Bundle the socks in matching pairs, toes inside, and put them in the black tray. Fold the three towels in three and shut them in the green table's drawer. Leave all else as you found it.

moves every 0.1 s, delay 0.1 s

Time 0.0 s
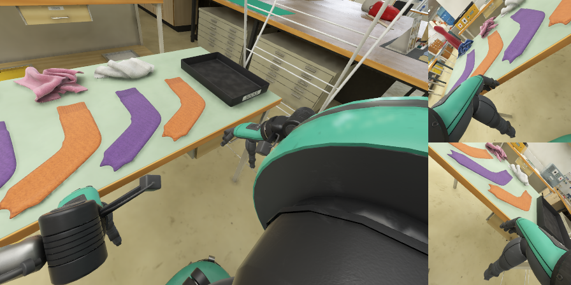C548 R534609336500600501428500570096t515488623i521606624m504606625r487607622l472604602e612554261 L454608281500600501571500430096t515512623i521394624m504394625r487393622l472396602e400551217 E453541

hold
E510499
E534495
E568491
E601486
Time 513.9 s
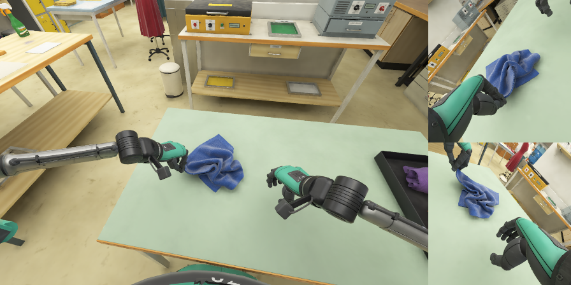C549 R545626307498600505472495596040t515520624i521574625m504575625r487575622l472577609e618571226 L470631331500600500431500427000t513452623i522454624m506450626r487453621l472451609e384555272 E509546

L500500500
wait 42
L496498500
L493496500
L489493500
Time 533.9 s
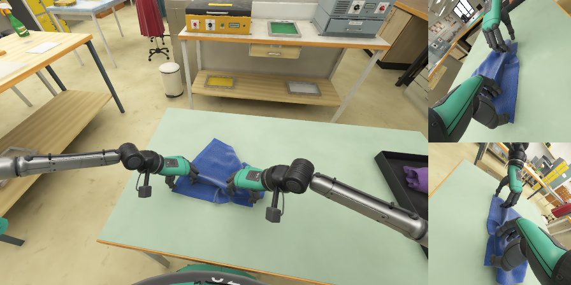C549 R520637310498600502414497551046t515517624i521578625m504577625r488578621l472580609e608577246 L473643323503600501406504467047t515484624i521423625m504422625r488423622l472421609e386556275 E509546

hold
hold
L501502500t500497500i500503500m500503500r500503500l500504500
L502502501t500496500i500505500m500504500r500505500l500506500
L503502501500500499500m500504500r500505500l500506500
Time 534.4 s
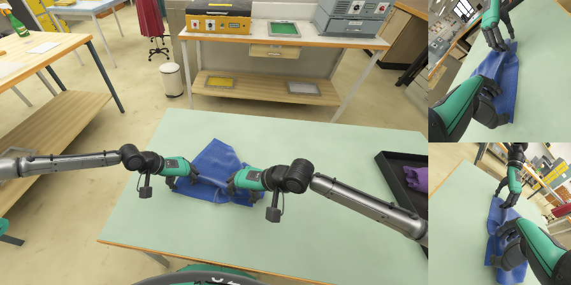C549 R520637310498600502414497551046t515517624i521578625m504577625r488578621l472580609e608577246 L473643323503600501406503467045t514484624i521424625m504424625r488424622l472423609e386556276 E509546

L502502501t501496500i500504500m500504500r500505500l500506500
L502502501t501496500i500504500m500504500r500505500l500506500
L503502501501500499500i500504500m500504500r500505500l500505500
L503502501t501496500i500504500m500504500r500505500l500505500
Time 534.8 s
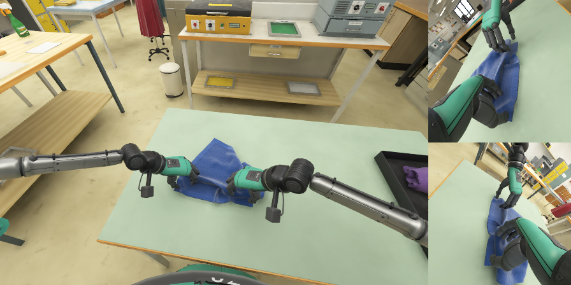C549 R520637310498600502414497551046t515517624i521578625m504577625r488578621l472580609e608577246 L474643324504600501406504467036t515480624i521430625m504429625r488431622l472431609e387557276 E509546

L503502500t500496500i500504500m500504500r500505500l500505500
L503502501500500499500t500496500i500504500m500504500r500505500l500505500
L503502501500500498500t500496500i500504500m500504500r500505500l500505500
L502502501t501496500i500504500m499504500r500505500l500505500
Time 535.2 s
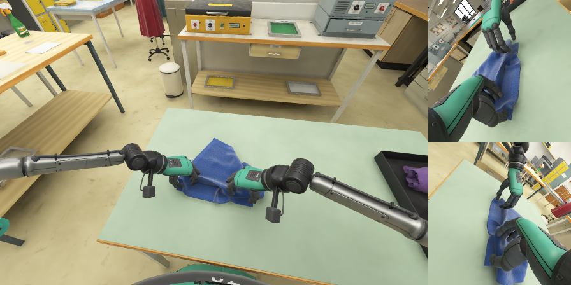C549 R520637310498600502414497551046t515517624i521578625m504577625r488578621l472580609e608577246 L475643324505600502406505467028t514477624i521435625m505434625r488437622l472437609e387557277 E509546

L502502500501500498500t501496500i500504500m499504500r500505500l500505500
L503502500t501496500i500504500m500504500r500505500l500505500
L503502501500500498500t500496500i500504500m500504500r500505500l500505500
L503502501500500498500t500496500i500505500m500504500r500505500l501505500
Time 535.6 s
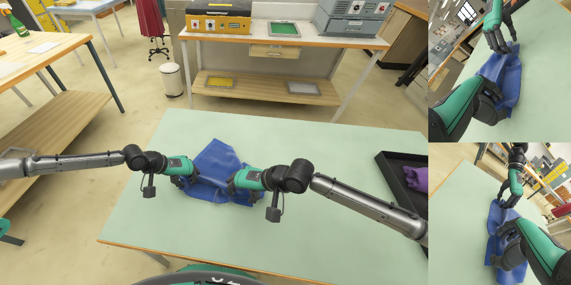C549 R520637310498600502414497551046t515517624i521578625m504577625r488578621l472580609e608577246 L477643324507600503406508468019t515473624i521440625m504439625r488443622l472443609e388557277 E509546

L503502501t500495500i500505500m500504500r500505500l501505500
L503503500t500495500i500505500m500504500r500505500l500505500
L503503500t501495500i500505500m500504500r500505500l500504500
L502502500t501496501i500505500m500504501r500505500
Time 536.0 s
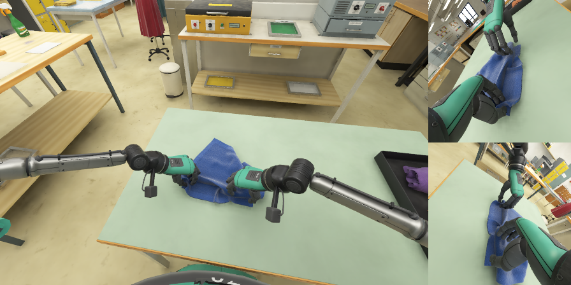C549 R520637310498600502414497551046t515517624i521578625m504577625r488578621l472580609e608577246 L478643325508600503406509468009t514468624i521445625m504444625r488449622l472449609e388558277 E509546

Lt501495500i500506499m500504500
Lt501494500i500506499m500505500
Lt501497500m500506500
Lt501497499i500506498
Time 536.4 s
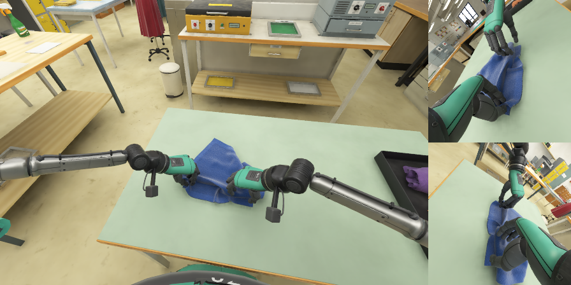C549 R520637310498600502414497551046t515517624i521578625m504577625r488578621l472580609e608577246 L478643325508600503406509468005t514467625i521448626m504447626r488453622l472451609e388558278 E509546

Lt501487497i499507498m501503498
Lt503472490i498515494m501506496
Lt505458481i497522490m501510494
Lt506456477i498524488m501512493
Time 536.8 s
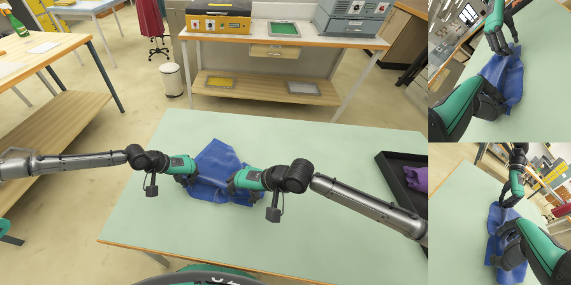C549 R520637310498600502414497551046t515517624i521578625m504577625r488578621l472580609e608577246 L478643325509600503406509468002t514466625i520449626m504449626r488453622l472451609e388558278 E509546

hold
R501499500t500502500i500498500m500497500r500497500l500498500 L500502499t506457476
R503495499t501504500m500499500r500494500l500494500 L500495499t506457477
R505490499t501514498i499493499m500496499 L500487499
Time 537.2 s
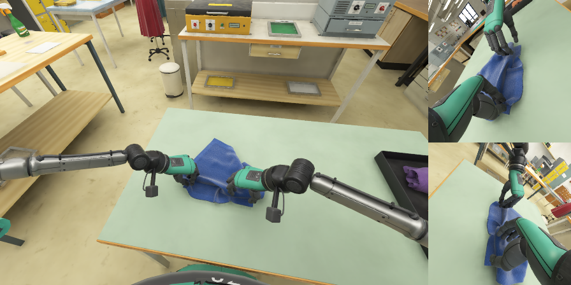C549 R521636309498600502414497551043t515518624i521576625m504576625r488575622l472578609e609577246 L478643325508600503406509468001t515465625i521449626m506449626r488453622l472451609e388558277 E509546

R508486498t500501500i500499500m500499500r500498500l500498500 L501477501500497500500
R511485496499502500500t500509498i500495499m500496499r500496500l500496500 L501471501500494500500
R514485495500506500500t499494501i500502501m500500501r500502500l500502500 L502466503500491500500
R516486495500509501500t500495501 L502464505500490499500
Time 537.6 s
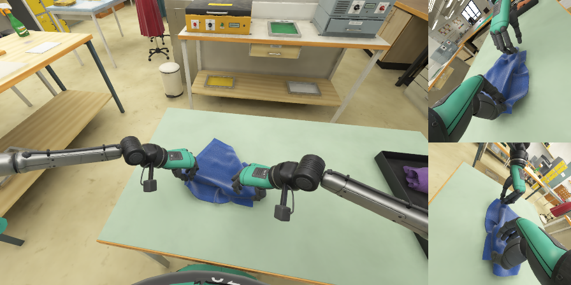C549 R525630308498600502416497554032t515526623i521572625m504573625r488571622l472573610e612573243 L478631325508600504409509461001t515464625i521448626m506449626r488453622l472451609e385554275 E509546

R517487494500511501500 L503463506500490499500
R518488494500512500500m500501500 L504463506500491500500m499513493
R519489495501512500500 L505462505501490500500
R520490495501512500500 L506462504501489499500
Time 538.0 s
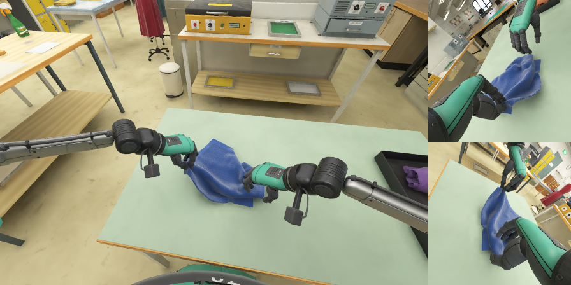C549 R533625306497600503426496567040t515519624i521574626m504574626r488575622l472577609e617568236 L480616328508599506415510448001t514464625i521448626m504449626r488453622l472451609e383550273 E509546

R519491495500511501500 L508463502501489498500
R518491495500511501500 L511464501502489498500
R518491496500512500500 L513465501502489498500e503494507
R518492497501512500500 L514464501502489498500
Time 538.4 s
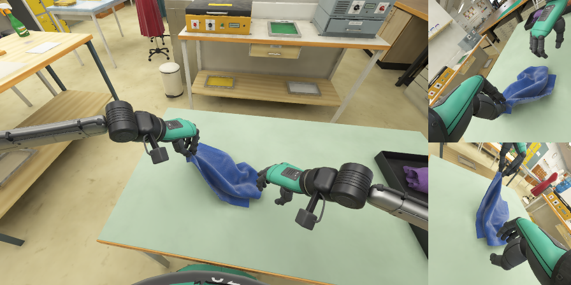C549 R541621304497600504438495578040t515519624i521574626m504575626r488575622l472577609e622562229 L484601329510599510425514435001t513464625i521448626m504449626r488453622l472451609e383548274 E509546

R517493497501512500500 L514464501502489498500
R516492497501512500500 L513464500502489498500
R516492497501511500500 L510464500502489498500
R516493497501511500500 L508463500502489498500
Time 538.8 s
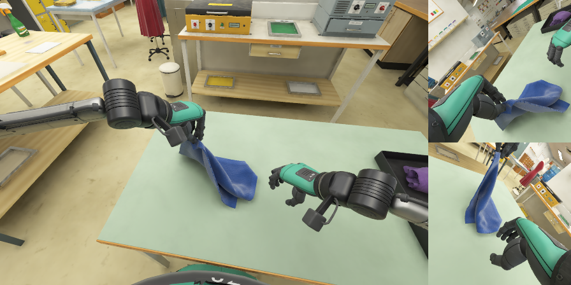C549 R547618303497600506452493588040t515519624i521574626m504575626r488575622l472577609e624556224 L489586329512598514437518425001t513464625i521448626m504448626r488453622l472451609e386546279 E509546

R515494497500512500500 L507463501502489498500
R514494498500512500500 L507463500503489499500
R513494499501511500500 L506465500503490499500
R512496498501509501500 L505469500502491499500e511490514
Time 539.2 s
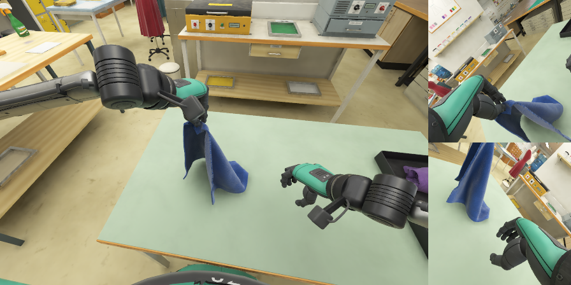C549 R554616302498600507468493594040t515519624i521574626m504575626r488575622l472577609e626551220 L492571329512597520450523417001t512464625i521449626m504448626r488453622l472451609e390544285 E509546

R509497498501508500500 L504474500501493499500e510490512
R507497499500506500500 L503479500501495499500e508492509
R504498499500504500500 L501489500501497500500
hold
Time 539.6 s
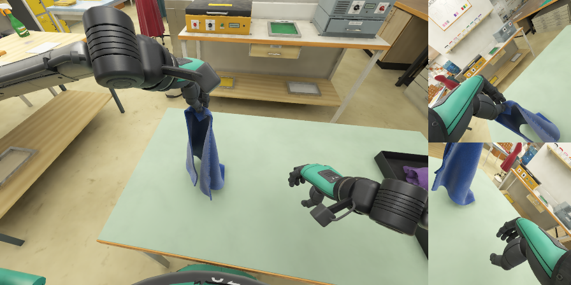C549 R557615302498600508476492597040t515519624i521574626m504575626r488575622l472577609e626549219 L493562330511597522457525413001t512464625i521449626m504448626r488453622l472451609e393541288 E509546

hold
hold
hold
hold
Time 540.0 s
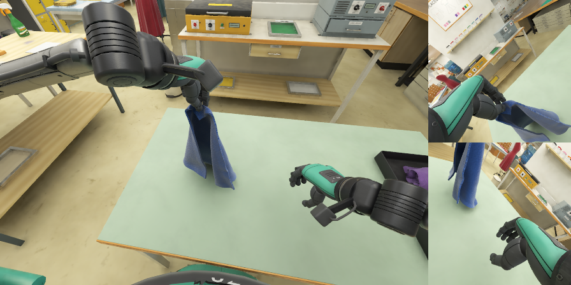C549 R557615301498600508477492597040t515519624i521574626m504575626r488575622l472577609e626549219 L493562330511597522457525413001t512464625i521449626m504448626r488453622l472451609e393541288 E509546

hold
hold
hold
L500499500
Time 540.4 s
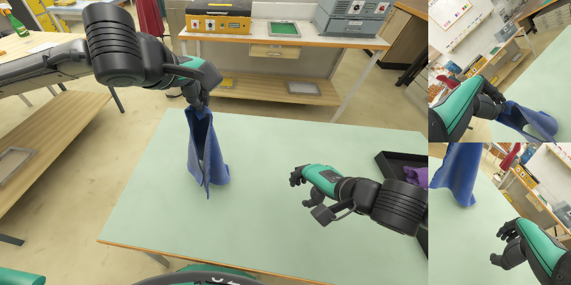C549 R557615301498600508477492597040t515519624i521574626m504575626r488575622l472577609e626549219 L493562330511597522457525413001t512464625i521449626m504448626r488453622l472451609e393541288 E509546

hold
hold
hold
hold
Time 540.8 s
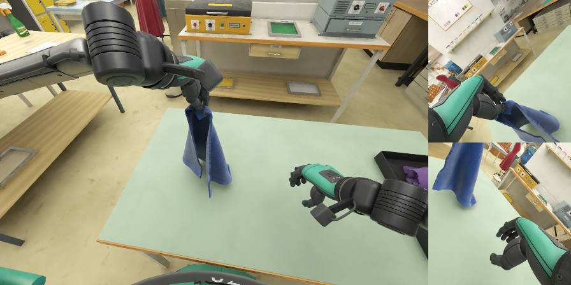C549 R557615301498600508477492597040t515519624i521574626m504575626r488575622l472577609e626549219 L493562330511597522457525413001t512464625i521449626m504448626r488453622l472451609e393541288 E509546

hold
hold
hold
hold
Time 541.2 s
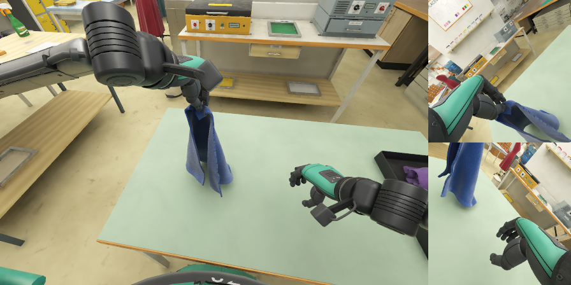C549 R557615301498600508477492597040t515519624i521574626m504575626r488575622l472577609e626549219 L493562330511597522457525413001t512464625i521449626m504448626r488453622l472451609e393541288 E509546

hold
hold
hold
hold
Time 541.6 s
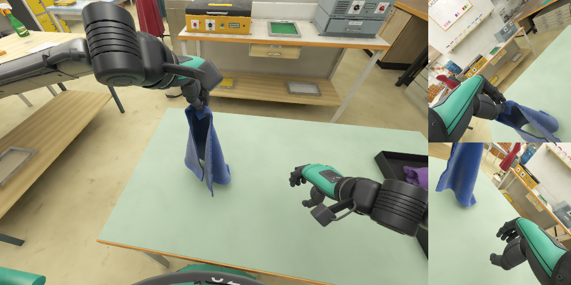C549 R557615301498600508477492597040t515519624i521574626m504575626r488575622l472577609e626549219 L493562330511597522457525413001t512464625i521449626m504448626r488453622l472451609e393541288 E509546

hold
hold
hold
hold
